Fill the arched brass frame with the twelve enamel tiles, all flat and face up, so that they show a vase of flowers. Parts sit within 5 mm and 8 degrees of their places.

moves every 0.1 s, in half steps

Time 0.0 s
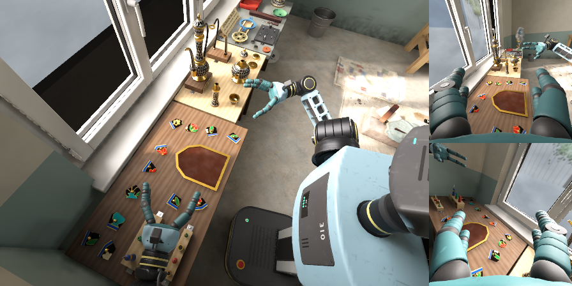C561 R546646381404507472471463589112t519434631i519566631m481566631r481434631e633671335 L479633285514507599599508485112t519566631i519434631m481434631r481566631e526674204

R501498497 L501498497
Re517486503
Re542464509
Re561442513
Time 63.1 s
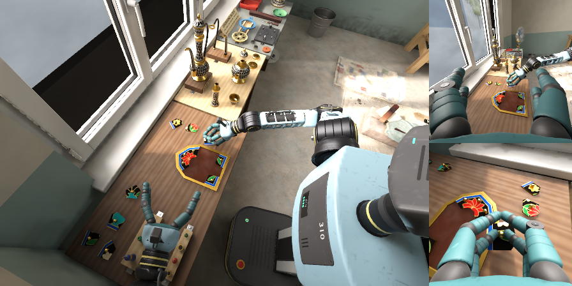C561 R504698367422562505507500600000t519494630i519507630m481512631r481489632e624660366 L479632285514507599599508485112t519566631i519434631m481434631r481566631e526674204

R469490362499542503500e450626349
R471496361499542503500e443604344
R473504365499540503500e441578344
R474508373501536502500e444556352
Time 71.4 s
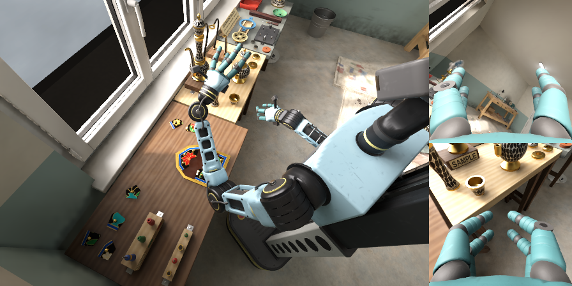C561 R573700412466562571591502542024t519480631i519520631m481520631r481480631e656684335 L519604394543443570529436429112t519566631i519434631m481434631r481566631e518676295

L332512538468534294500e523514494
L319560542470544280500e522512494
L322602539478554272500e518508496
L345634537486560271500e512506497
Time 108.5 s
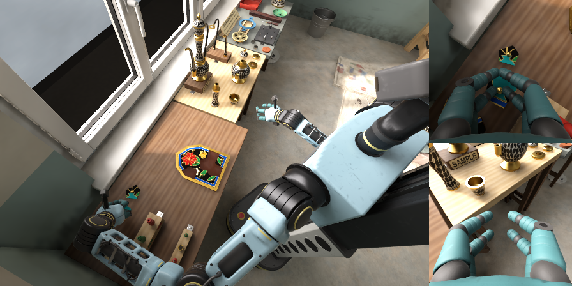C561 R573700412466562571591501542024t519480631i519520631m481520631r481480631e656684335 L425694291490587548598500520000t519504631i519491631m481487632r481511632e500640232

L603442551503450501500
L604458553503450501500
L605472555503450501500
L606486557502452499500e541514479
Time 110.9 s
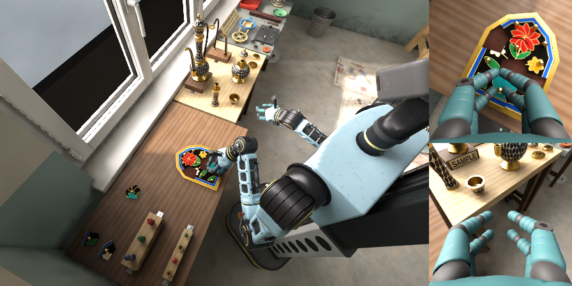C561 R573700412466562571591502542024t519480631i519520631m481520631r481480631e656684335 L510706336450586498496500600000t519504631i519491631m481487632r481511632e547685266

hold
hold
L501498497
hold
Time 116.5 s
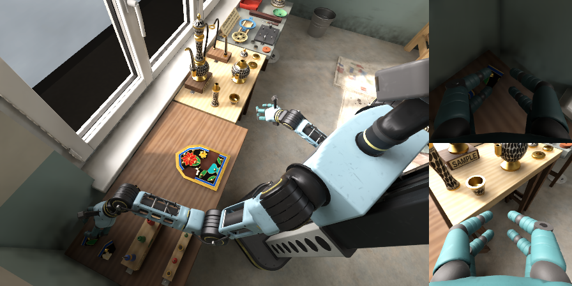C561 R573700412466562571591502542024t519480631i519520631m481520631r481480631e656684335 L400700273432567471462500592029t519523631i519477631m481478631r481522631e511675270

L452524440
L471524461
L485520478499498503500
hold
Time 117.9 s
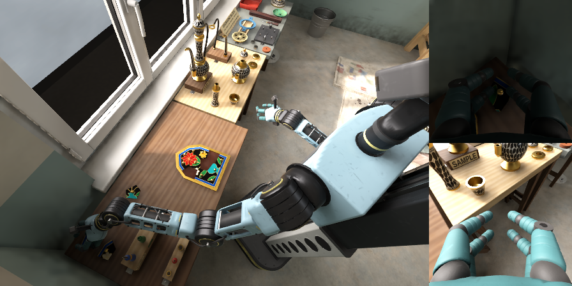C561 R573700412466562571591501542024t519480631i519520631m481520631r481480631e656684335 L393707265430565469460500591021t519519631i519481631m481481631r481518631e507672269

L502512499t500495500i500505500m500505500r500494500
Lt500494500i500505500m500505500r500494500
Lt500494500i500505500m500505500r500494500
Lt500494500i500505500m500505500r500494500
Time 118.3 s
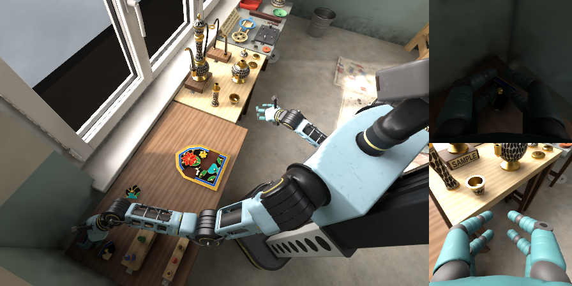C561 R573700412466562571591502542024t519480631i519520631m481520631r481480631e656684335 L393709265430565469460500591008t519511631i519487631m481486631r481513632e507672269

Lt500494500i500505500m500499500r500494500
Lt500495500i500505500m500499500r500499499
Li500505500r500499499
Lt500499499i500502499m500504499r500495498
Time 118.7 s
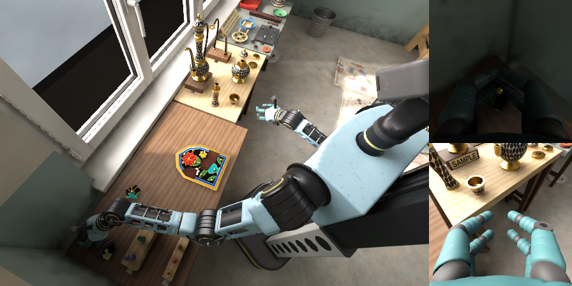C561 R573700412466562571591502542024t519480631i519520631m481520631r481480631e656684335 L393709265430565469460500591000t519506632i519491631m481485632r481511632e507672269

Lt500496498i500507497m500509497r500490497
hold
Lt500497499i500504498m500506498r500492498
Lm500506498r500492497
L504500498
L504498498
L504492498
L504486498
L502476499
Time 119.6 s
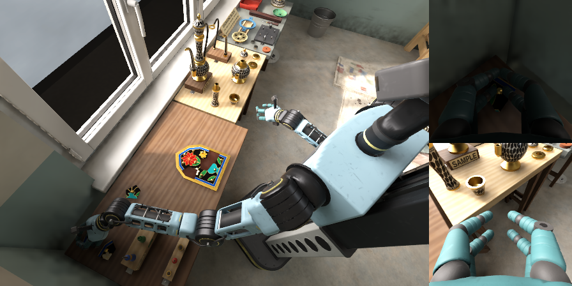C561 R573700412466562571591501542024t519480631i519520631m481520631r481480631e656684335 L393709265430565469460500591000t519505631i519492631m481486631r481510632e507672269

L502468499
L502466499
L502470499
L502476499
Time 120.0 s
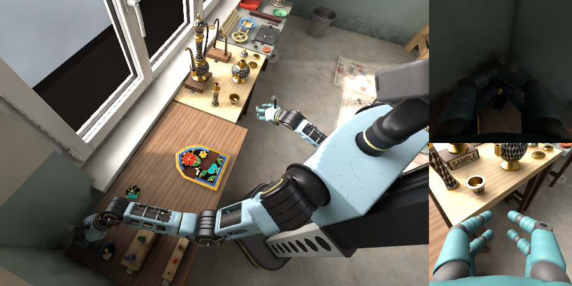C561 R573700412466562571591501542024t519480631i519520631m481520631r481480631e656684335 L393704265430565469460500591000t519505631i519492631m481486631r481510632e507672269

hold
hold
hold
hold
L512486508500504500500
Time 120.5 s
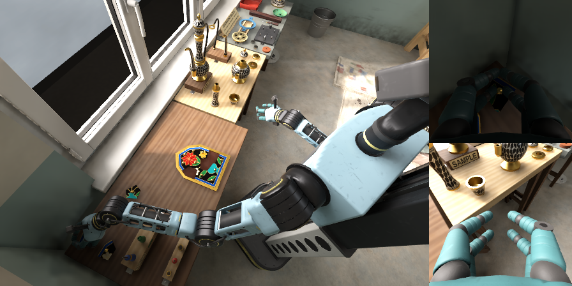C561 R573700412466562571591501542024t519480631i519520631m481520631r481480631e656684335 L393703265430565469460500591000t519505631i519492631m481486631r481510632e507672269

L523474516500508500500i500503498e517510485
L546464532500518500500
L566460547500528500500t500498499
L586458561500538500500
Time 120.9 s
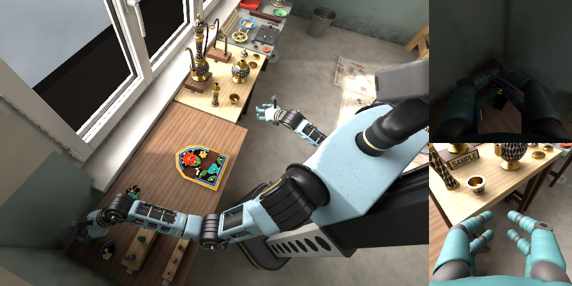C561 R573700412466562571591501542024t519480631i519520631m481520631r481480631e656684335 L398698269428565475467500594000t519505631i519492631m481486631r481510632e512675266

L597456572500544500500e576532460
L603458575500546500500e577526457
L607460578500548500500e573518457
L610468579500548500500e572514460
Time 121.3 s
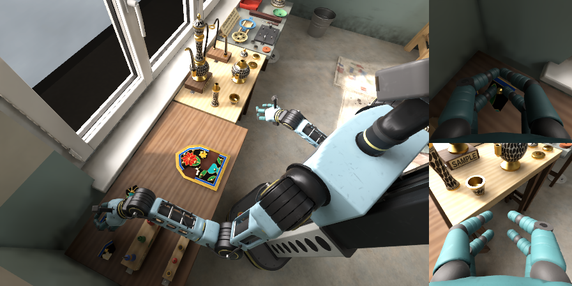C561 R573700412466562571591501542024t519480631i519520631m481520631r481480631e656684335 L414692281424565493491500600000t519505631i519492630m481486631r481510632e524680260

L610474581500550500500e569510459
L611482583500550500500e567506460
L614486584502550499500e563500460
L614490584502550499500e559496461
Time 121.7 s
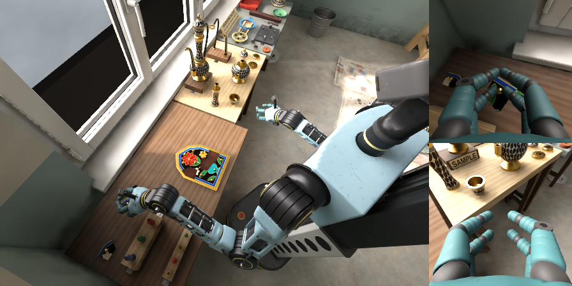C561 R573700412466562571591501542024t519480631i519520631m481520631r481480631e656684335 L432688295425564513518501598000t519505631i519492630m481486631r481510632e535681253

L614494584502550499500e555492461
L613500582500550500500e551490463
L611508583500550500500e549486464
L611514583500550500500e543484465
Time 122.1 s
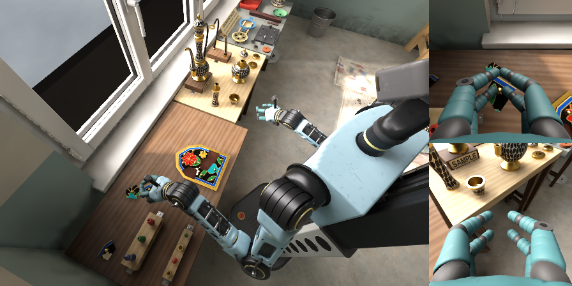C561 R573700412466562571591501542024t519480631i519520631m481520631r481480631e656684335 L447688307430564531541501591000t519505631i519492630m481486631r481510632e545680247

L611516583501550497500
L613518582501550497500
L612518580501550497500
L612518580502550499500e512482473
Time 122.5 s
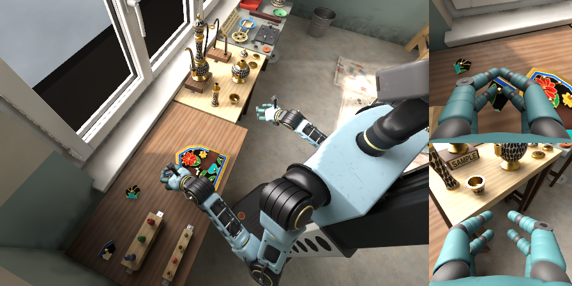C561 R573700412466562571591501542024t519480631i519520631m481520631r481480631e656684335 L468691323443565550566501575000t519505631i519492630m481486631r481510632e550677243

L610518581500550500500e501484473
L611518583500550500500
L611518583500550500500
L613520582502550499500
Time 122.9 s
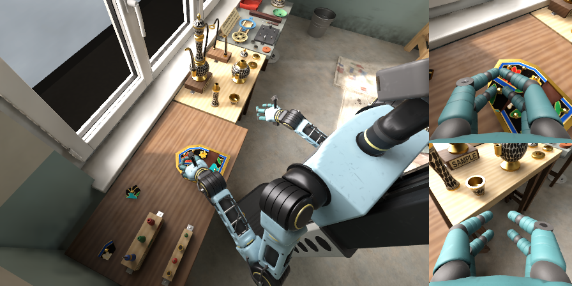C561 R573700412466562571591502542024t519480631i519520631m481520631r481480631e656684335 L483694334456565562582501557000t519505631i519492630m481486631r481510632e551676240

L612520580501550497500
L607522578501550497500
L599522571500546500500e462508513
L580532558500538500500e470506512
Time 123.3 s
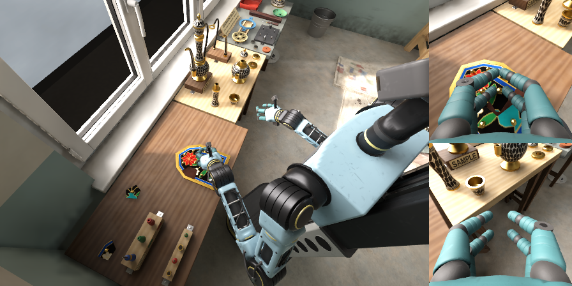C561 R573700412466562571591502542024t519480631i519520631m481520631r481480631e656684335 L501697348474565572594501533000t519505631i519492630m481486631r481510632e547676241

L559540541500528500500e477504508
L536542525
L518536511
L508522503
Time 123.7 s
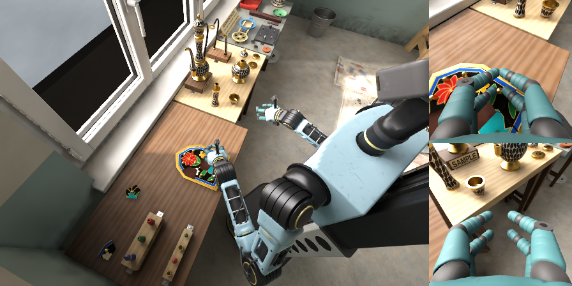C561 R573700412466562571591502542024t519480631i519520631m481520631r481480631e656684335 L511704355485565575598501519000t519505631i519492630m481486631r481510632e545677242

hold
hold
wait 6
L500500500
hold
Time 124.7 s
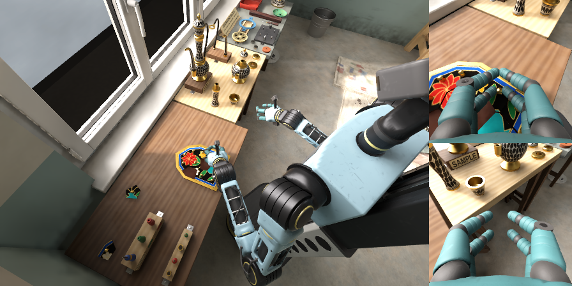C561 R573700412466562571591502542024t519480631i519520631m481520631r481480631e656684335 L511705355485565575598501519000t519505631i519492630m481486631r481510632e545677242

hold
hold
L499502498504502498500
L498504496505502496500
L498508496
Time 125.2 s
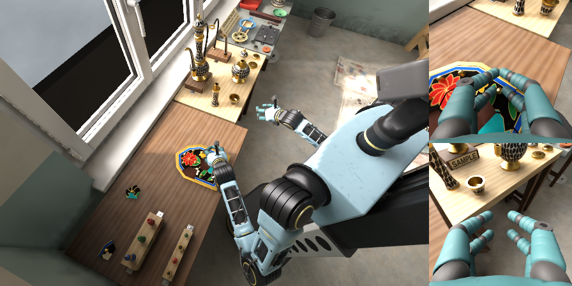C561 R573700412466562571591502542024t519480631i519520631m481520631r481480631e656684335 L511706355486564576598500518000t519505631i519492630m481486631r481510632e544677242

L499508498
L503508501
L505506502
L504504500
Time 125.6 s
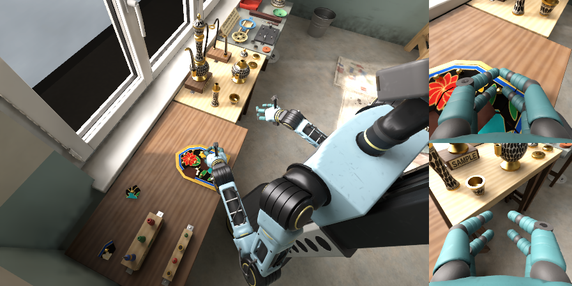C561 R573700412466562571591502542024t519480631i519520631m481520631r481480631e656684335 L511707355487564576598498518000t519505631i519492630m481486631r481510632e544677241

L504504500
hold
hold
Lt500499499
Lt500503499i500499499m500503498r500498498
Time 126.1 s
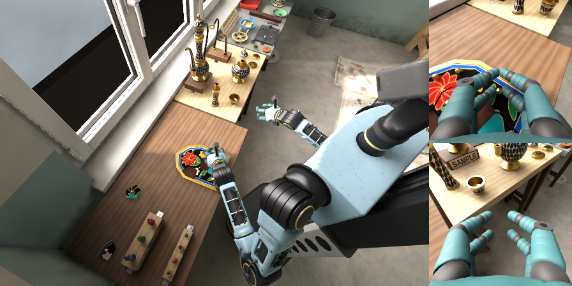C561 R573700412466562571591502542024t519480631i519520631m481520631r481480631e656684335 L511708355487564576598499518000t519505631i519492630m481486632r481510632e544677241

Lt500512500i500491500m500496499r500506499
Lt500517501i500486501m500492500r500512500
Lt500515501i500487501m500492500r500513500
Lm500492500r500509500
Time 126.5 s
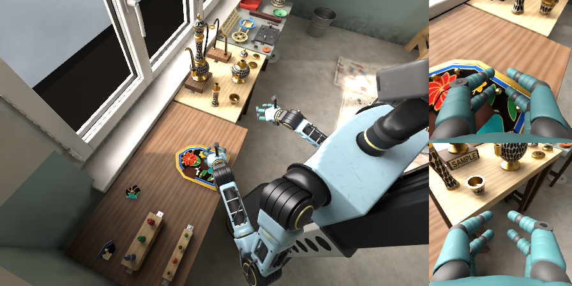C561 R573700412466562571591502542024t519480631i519520631m481520631r481480631e656684335 L511708355487564576598498518023t519520631i519481631m481482631r481518631e545677241

Lt500503500m500493500
Lm500494501
Lm500495501
hold
L500496500
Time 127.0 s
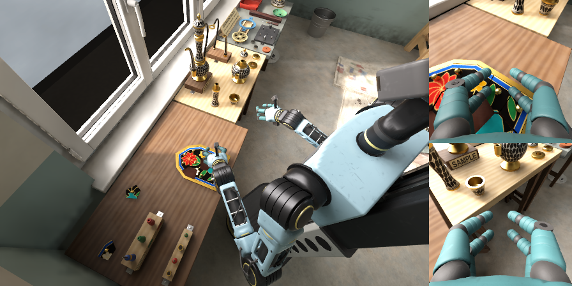C561 R573700412466562571591502542024t519480631i519520631m481520631r481480631e656684335 L511708355487564576598498518029t519523631i519477631m481476631r481523631e545677241

L500484500
L496470497m500499501
L485450492m500502500
L467440482m500503500
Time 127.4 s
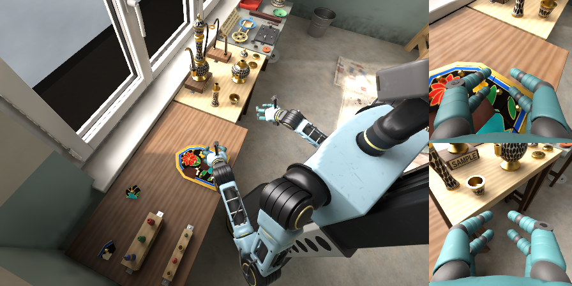C561 R573700412466562571591502542024t519480631i519520631m481520631r481480631e656684335 L510704354487564576598498518029t519523631i519477631m481474632r481523631e544676241

L436444468500498500500
L410458454500496500500
L391470445498494501500
L384478441499494503500m500501500
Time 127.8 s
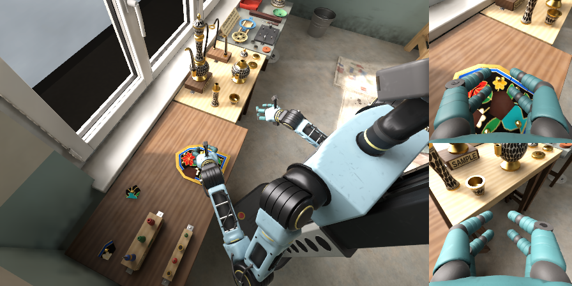C561 R573700412466562571591502542024t519480631i519520631m481520631r481480631e656684335 L498697348486564576598498519029t519523631i519477631m481477631r481523631e536673238

L382482440499494503500
L382488440499494503500
L381492438498494501500
L381496438498494501500
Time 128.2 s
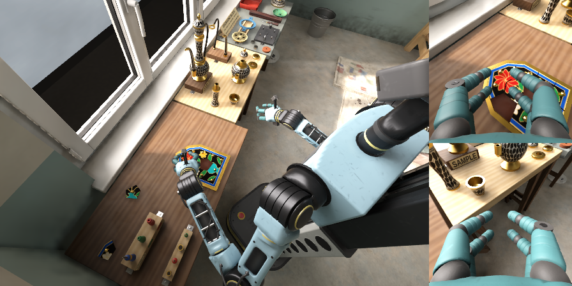C561 R573700412466562571591502542024t519480631i519520631m481520631r481480631e656684335 L478695338484564575598499522029t519523631i519477631m481477631r481523631e528668234

L381500438498492501500
L381504438e459478497
L382508440499492503500e459480502
L382510440
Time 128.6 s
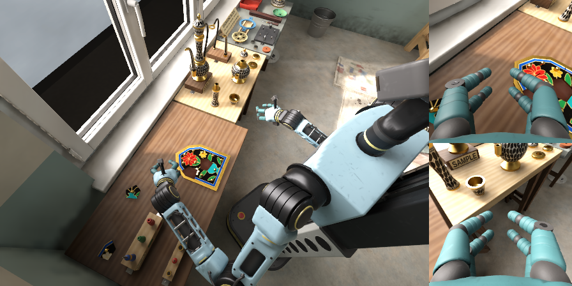C561 R573700412466562571591502542024t519480631i519520631m481520631r481480631e656684335 L459695329482565574597499525029t519523631i519477631m481477631r481523631e522664233

L382514440498494501500
L384520439498494501500
L390522443498492501500
L398524446
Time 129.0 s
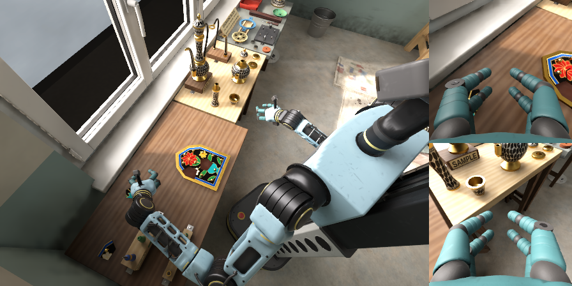C561 R573700412466562571591502542024t519480631i519520631m481520631r481480631e656684335 L439698319480565573596499528029t519523631i519477631m481477631r481523631e514662236

L415526456498494501500
L432528463
L456528476
L475526485
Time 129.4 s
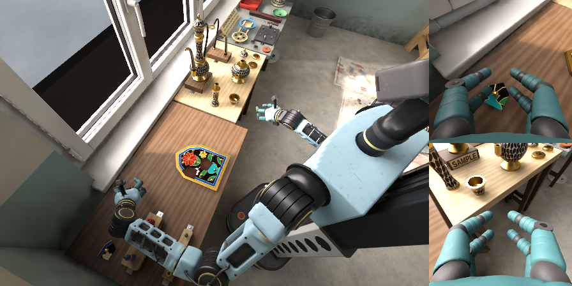C561 R573700412466562571591501542024t519480631i519520631m481520631r481480631e656684335 L427703312478565573596499530029t519523631i519477631m481477631r481523631e508662241

L490518493
hold
hold
hold
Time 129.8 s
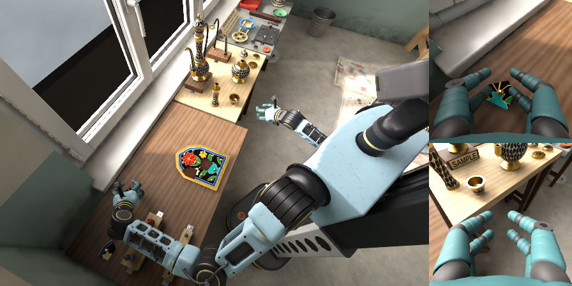C561 R573700412466562571591501542024t519480631i519520631m481520631r481480631e656684335 L425705312478566572595499530029t519523631i519477631m481477631r481523631e508662242

hold
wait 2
L504508500t500494500i500505500m500506500r500495500
L506518499
L504522500t500494500i500505500m500506500
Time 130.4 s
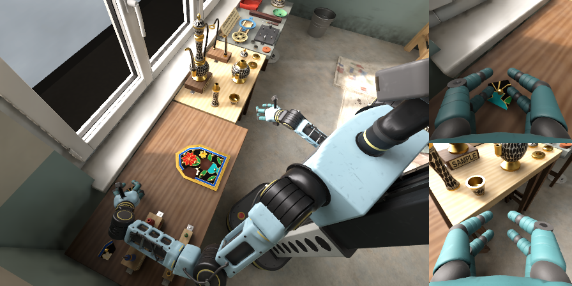C561 R573700412466562571591501542024t519480631i519520631m481520631r481480631e656684335 L425707312478566572595499530021t519518631i519481631m481482631r481519631e508662243

L504518498t500494500i500505500m500506500r500495500
L502510499t500494500i500505500m500506500r500495500
Lt500494500i500505500m500506500
Lt500494500i500505500m500506500r500495500
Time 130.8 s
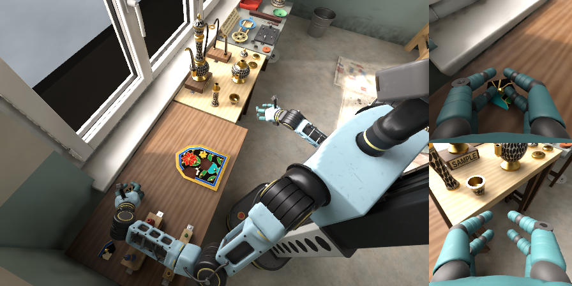C561 R573700412466562571591502542024t519480631i519520631m481520631r481480631e656684335 L425709311478565572595499530009t519511631i519486631m481487632r481515631e508663243

Lt500494500i500505500m500506500r500495500
Lt500494500i500505500m500506500r500501500
Li500505500m500501499r500501500
Li500505500m500501499
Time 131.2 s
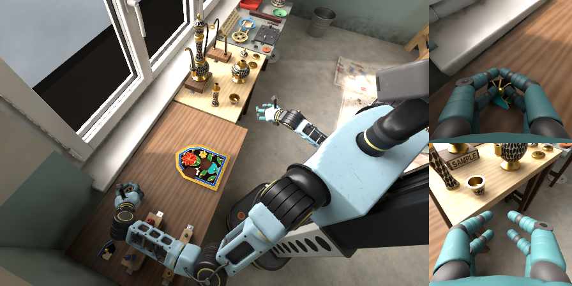C561 R573700412466562571591501542024t519480631i519520631m481520631r481480631e656684335 L425709311477565572595500530000t519505632i519491631m481489632r481515632e508663243

Li500505500
L503500501500498500500t500496498i500504498m500507498r500495498
Li500504498m500508498r500493498
Li500504497m500508497
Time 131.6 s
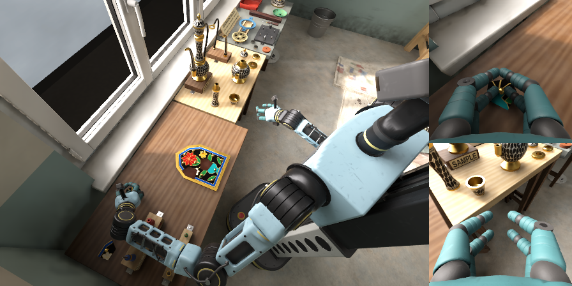C561 R573700412466562571591501542024t519480631i519520631m481520631r481480631e656684335 L425709311477566572595500531000t519505631i519492631m481490632r481514631e508663243

L504500500500500500500
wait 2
L503498501r500495498
L503492501
L503486501
L503476501
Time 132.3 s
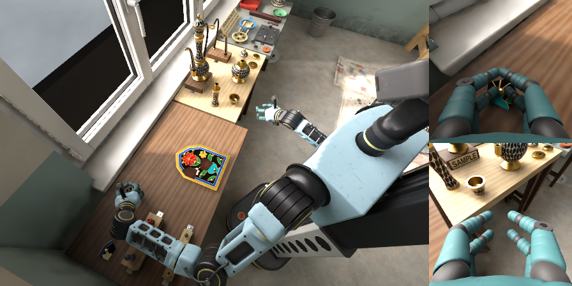C561 R573700412466562571591501542024t519480631i519520631m481520631r481480631e656684335 L425708312477566572595500531000t519504631i519492631m481490631r481514631e508663243

L502470499
L504468498
L502470499i500504499
L502476499
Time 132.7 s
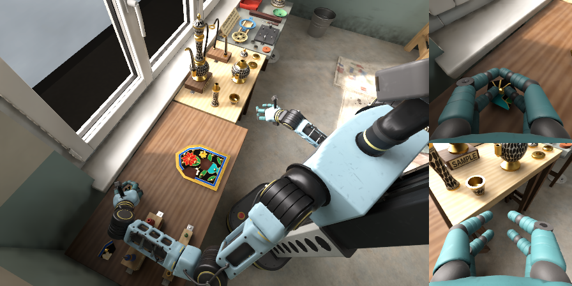C561 R573700412466562571591501542024t519480631i519520631m481520631r481480631e656684335 L425704312477566572595500531000t519504631i519492631m481490631r481514631e508662242

L502484499i500504498
Li500504498
hold
Lt500498499
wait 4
L504496500
hold
Li500503499
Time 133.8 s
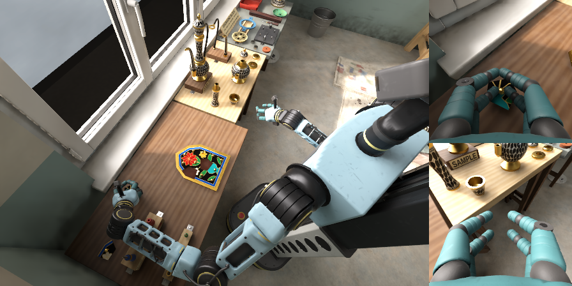C561 R573700412466562571591501542024t519480631i519520631m481520631r481480631e656684335 L425702312477566572595500531000t519505631i519492631m481490631r481514631e508661241

hold
hold
L512486503500496500500i500503498
L527478510500490500500
L554472521500480500500
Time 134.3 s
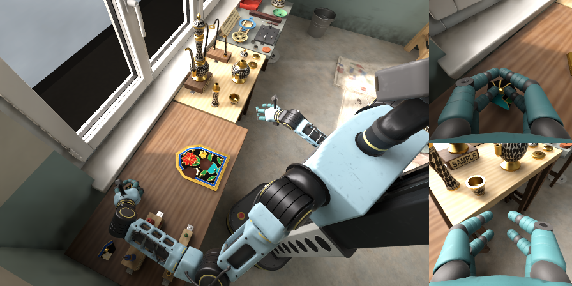C561 R573700412466562571591501542024t519480631i519520631m481520631r481480631e656684335 L428701312475566571594500534000t519504631i519491630m481490631r481514631e509662240

L581472533500470500500
L606474543500462500500
L620476550500456500500t500498499
L626478554502452499500
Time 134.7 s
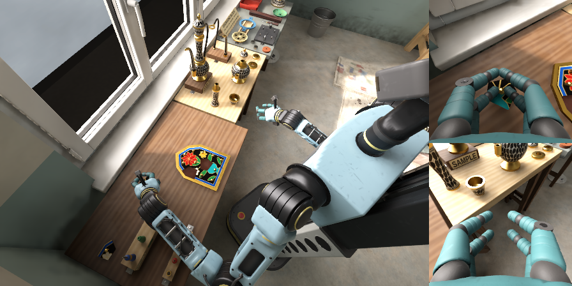C561 R573700412466562571591501542024t519480631i519520631m481520631r481480631e656684335 L444697319460567563585500553000t519504631i519491630m481490631r481514631e520664233

L629480555503450501500m500507498
L626484554503450501500
L626488554503450501500
L626492554503450501500
